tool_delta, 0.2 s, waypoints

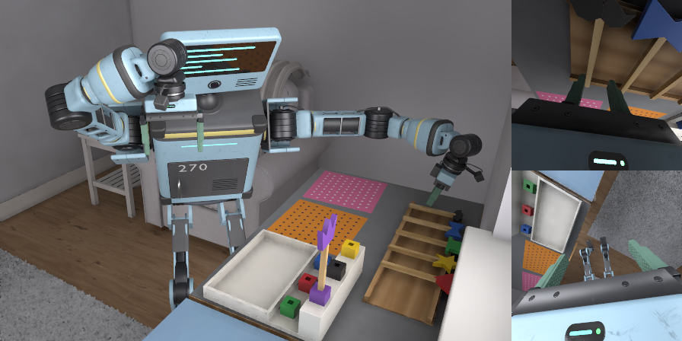R -186 401 978, 0 100 0, -98 0 -18, 110. L 577 697 1286, -26 95 15, -49 0 -87, 40. Base. Camera 774, 1 42 91, 100 -1 0

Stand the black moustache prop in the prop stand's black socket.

R500500500 L505488501501496500500 B500500500
